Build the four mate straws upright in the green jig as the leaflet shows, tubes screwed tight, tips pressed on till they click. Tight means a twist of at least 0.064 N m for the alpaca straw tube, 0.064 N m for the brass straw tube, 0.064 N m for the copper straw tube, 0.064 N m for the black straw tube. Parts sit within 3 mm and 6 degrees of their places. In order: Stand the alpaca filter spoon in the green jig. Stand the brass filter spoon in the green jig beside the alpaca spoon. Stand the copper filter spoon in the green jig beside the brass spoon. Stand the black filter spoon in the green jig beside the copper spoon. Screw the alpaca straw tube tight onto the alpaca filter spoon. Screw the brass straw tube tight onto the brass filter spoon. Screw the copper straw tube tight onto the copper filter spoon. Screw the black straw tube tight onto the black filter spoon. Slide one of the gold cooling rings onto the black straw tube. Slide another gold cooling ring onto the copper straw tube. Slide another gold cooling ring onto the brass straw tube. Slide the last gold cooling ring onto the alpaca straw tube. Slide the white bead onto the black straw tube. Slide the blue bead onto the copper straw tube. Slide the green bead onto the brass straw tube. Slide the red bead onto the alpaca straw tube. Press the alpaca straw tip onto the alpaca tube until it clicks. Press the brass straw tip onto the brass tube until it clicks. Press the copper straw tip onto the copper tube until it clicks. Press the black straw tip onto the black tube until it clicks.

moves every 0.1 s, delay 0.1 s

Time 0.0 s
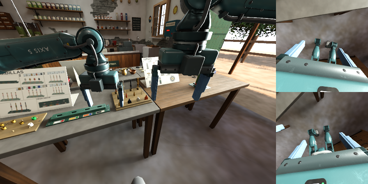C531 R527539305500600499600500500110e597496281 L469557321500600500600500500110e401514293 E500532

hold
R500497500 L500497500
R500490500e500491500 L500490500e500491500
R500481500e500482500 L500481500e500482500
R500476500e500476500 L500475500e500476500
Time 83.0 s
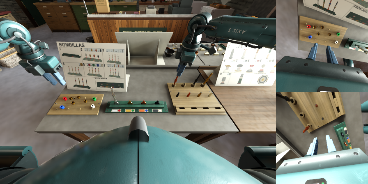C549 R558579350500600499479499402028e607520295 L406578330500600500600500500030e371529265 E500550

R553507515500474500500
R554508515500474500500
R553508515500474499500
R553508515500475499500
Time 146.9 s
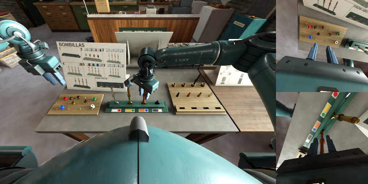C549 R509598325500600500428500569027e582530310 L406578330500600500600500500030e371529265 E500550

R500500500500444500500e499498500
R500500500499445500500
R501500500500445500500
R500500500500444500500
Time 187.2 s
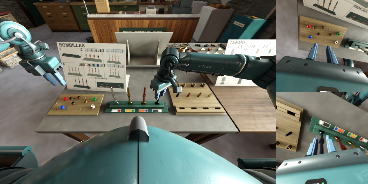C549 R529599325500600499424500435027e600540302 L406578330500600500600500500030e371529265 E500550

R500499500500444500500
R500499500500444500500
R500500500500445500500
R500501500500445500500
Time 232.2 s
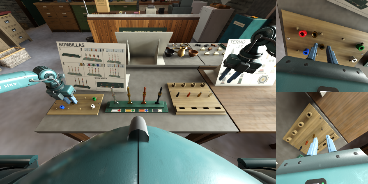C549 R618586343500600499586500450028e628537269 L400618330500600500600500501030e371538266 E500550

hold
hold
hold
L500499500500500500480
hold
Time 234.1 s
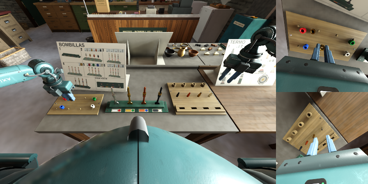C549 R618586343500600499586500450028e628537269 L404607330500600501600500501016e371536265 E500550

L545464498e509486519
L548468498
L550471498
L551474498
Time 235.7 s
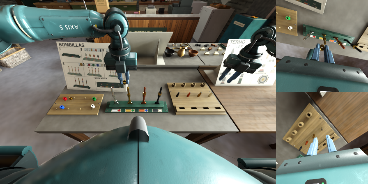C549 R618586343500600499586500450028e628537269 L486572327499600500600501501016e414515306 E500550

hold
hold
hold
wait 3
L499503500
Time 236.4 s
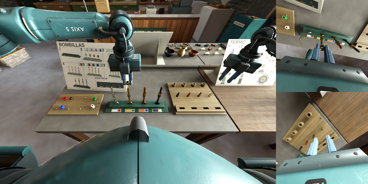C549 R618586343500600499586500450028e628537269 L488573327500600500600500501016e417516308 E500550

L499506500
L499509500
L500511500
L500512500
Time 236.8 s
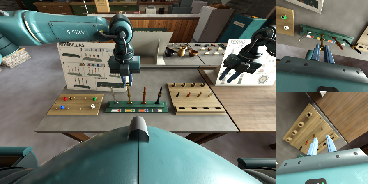C549 R618586343500600499586500450028e628537269 L488576327500600500600500501016e416517308 E500550

L500511500
L500509500
L500507500
L500504500
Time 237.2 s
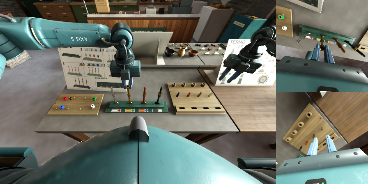C549 R618586343500600499586500450028e628537269 L488580327500600500600500501016e416519308 E500550

hold
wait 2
L500506500
L500512501
L500519500
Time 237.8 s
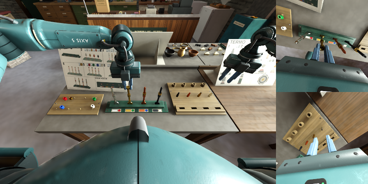C549 R618586343500600499586500450028e628537269 L488582327500600500600500501016e416520309 E500550

L500522500
L500520500
L500515500
L500509500
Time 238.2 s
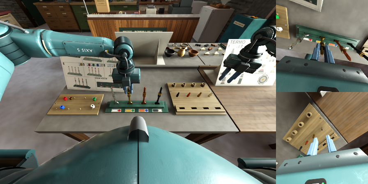C549 R618586343500600499586500450028e628537269 L488590327500600500600500501016e417524310 E500550

hold
hold
L500500500500500500514
hold
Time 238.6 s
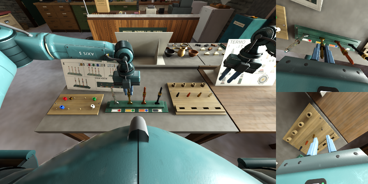C549 R618586343500600499586500450028e628537269 L488592327500600500600500501016e417525310 E500550

hold
hold
hold
hold
L500487500
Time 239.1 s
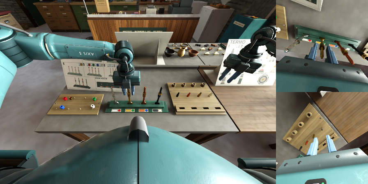C549 R618586343500600499586500450028e628537269 L488592327500600500600500501030e417525310 E500550

L500471500
L500456500e500476495
L498449501500497500500e499472493
L492449502500491500500
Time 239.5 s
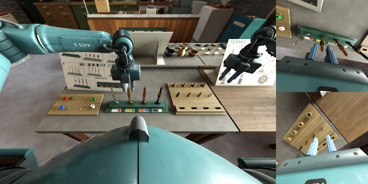C549 R618586343500600499586500450028e628537269 L488582327500600501600500501030e416520309 E500550

L482456502500486500500
L468468504500483500500
L456481506500481500500
L448495507499480500500
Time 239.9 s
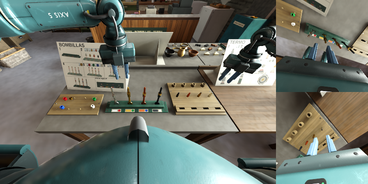C549 R618587343500600499586500450028e628537269 L481564328500600501598500518030e410512304 E500550

L446505507499481501500e462506476
L446513507500481501500e464509475
L447517506500480500500e466512474
L448521506500480500500
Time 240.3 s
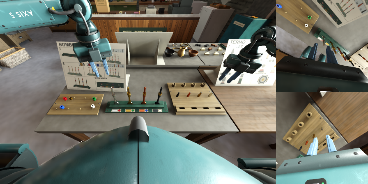C549 R618586343500600499586500450028e628537269 L459564331500600500589500545030e395514294 E500550

L449523507500481501500
L450524507500481501500
L450525506500480500500
L451528506500480500500
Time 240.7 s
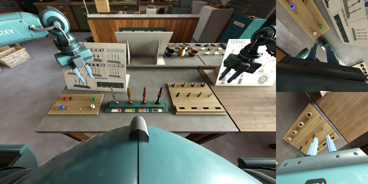C549 R618586343500600499586500450028e628537269 L438573333500600500573500568030e382521284 E500550

L452529506500480500500
L454531506500480501500e488511482
L454531506500480501500
L455533506500480500500
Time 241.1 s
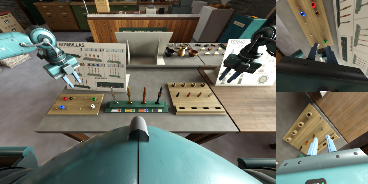C549 R618586343500600499586500450028e628537269 L420584335501600500554500584030e376527275 E500550

L457535505500481500500
L460537505501481500500
L464537504501482500500
L474533503501485501500
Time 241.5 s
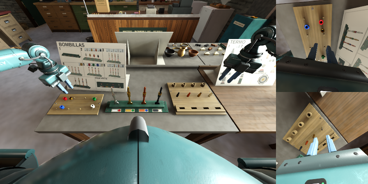C549 R618586343500600499586500450028e628537269 L400600338501600500525500597030e373532270 E500550

L484526502500489501500
L494514501500494500500
hold
hold
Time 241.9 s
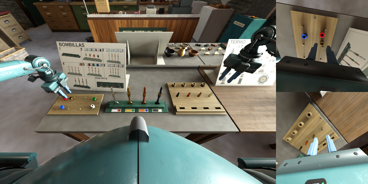C549 R618586343500600499586500450028e628537269 L392611339500600500508500600030e373535270 E500550

hold
hold
L500505500
L500510500
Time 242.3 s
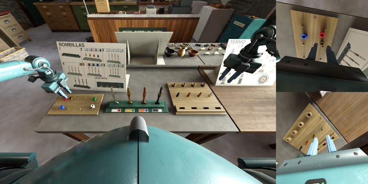C549 R618586343500600499586500450028e628537269 L392610339500600500508500600030e372535270 E500550

L500515500
L500517500e501502505
L500516500e502501505
L500513501
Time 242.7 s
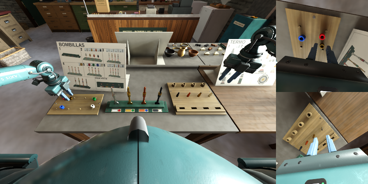C549 R618586343500600499586500450028e628537269 L392616339500600500508500600030e373536271 E500550

L500508500
hold
hold
hold
L500500500500500500481
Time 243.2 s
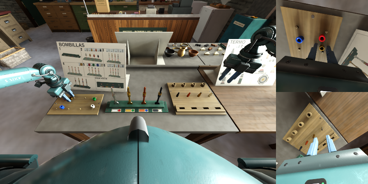C549 R618586343500600499586500450028e628537269 L392620339500600500508500600030e374537272 E500550

hold
hold
hold
hold
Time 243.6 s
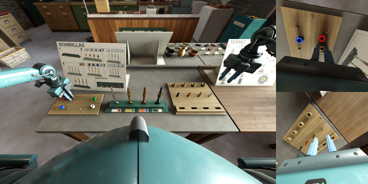C549 R618586343500600499586500450028e628537269 L392620339500600500508500600015e374537272 E500550

hold
L500500500500500500494
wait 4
L501489500500504500500
L503478500500509500500
L509469499500513500500
L515466498500516500500
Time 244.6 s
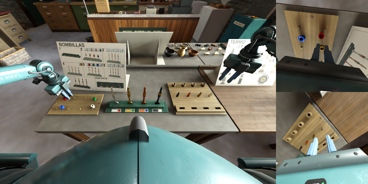C549 R618586343500600499586500450028e628537269 L393614339500600500516500599015e373536271 E500550

L521466497500518500500
L526469496500519500500
L530472495500519500500
L533475495500519500500
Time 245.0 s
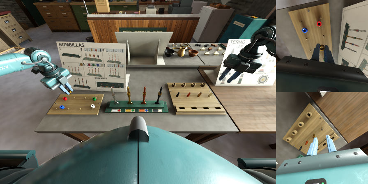C549 R618586343500600499586500450028e628537269 L402600337500600501541499591015e373533270 E500550

L534477495499519500500e505489509
L536479494499519500500
L536480494500518500500
L537482494500518500500
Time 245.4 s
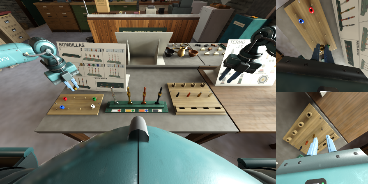C549 R618586343500600499586500450028e628537269 L417591335500600500564500576015e374529273 E500550

L537483494500519500500
L538484494499519500500
L538486494499518499500
L539486494500519499500e516488519
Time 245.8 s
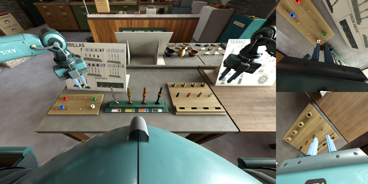C549 R618586343500600499586500450028e628537269 L432584333500600500582500557015e379526279 E500550

L539487494500519500500
L539487494500519500500
L540488493500518500500
L540489493500518499500
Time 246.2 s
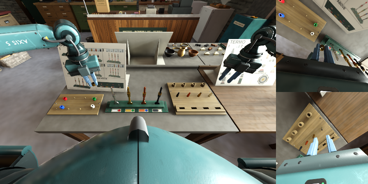C549 R618586343500600499586500450028e628537269 L448578330500600500595500532015e386521288 E500550

L539490494500518499500
L537491494500518500500
L530493495500515500500e520491514
L521495497500510500500
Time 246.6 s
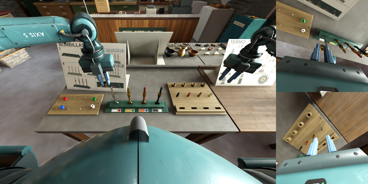C549 R618586343500600499586500450028e628537269 L464574327500600500600500507015e395518296 E500550

L511497499500505499500
hold
hold
hold
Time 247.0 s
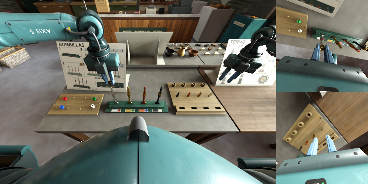C549 R618586343500600499586500450028e628537269 L468573327501600500600499500015e399516299 E500550

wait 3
L499503499
L499506499
L500509499
L500511500
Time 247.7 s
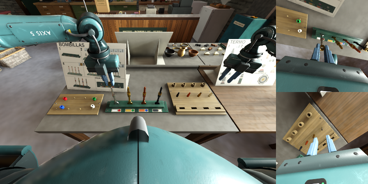C549 R618586343500600499586500450028e628537269 L468574327501600500600499500015e399517299 E500550

L500512500
L500511500
L500509500
L500508500
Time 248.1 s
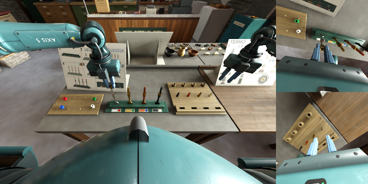C549 R618586343500600499586500450028e628537269 L468579327501600500600499500015e399519299 E500550

hold
hold
hold
L500506501
L500512501
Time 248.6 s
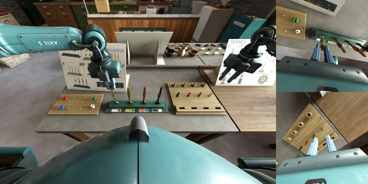C549 R618586343500600499586500450028e628537269 L468581327501600500600499500015e399520299 E500550

L500519500
L500522500
L500520500
L500516500
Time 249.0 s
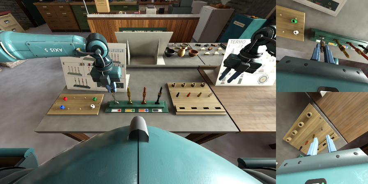C549 R618586343500600499586500450028e628537269 L468586327501600500600499500015e399523300 E500550

L500508500
L500503499
hold
hold
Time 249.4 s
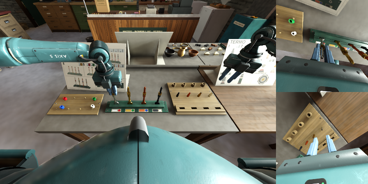C549 R618586343500600499586500450028e628537269 L468592327501600500600499500015e399526301 E500550

L500500500500500501515
hold
L500500500500500500500
hold
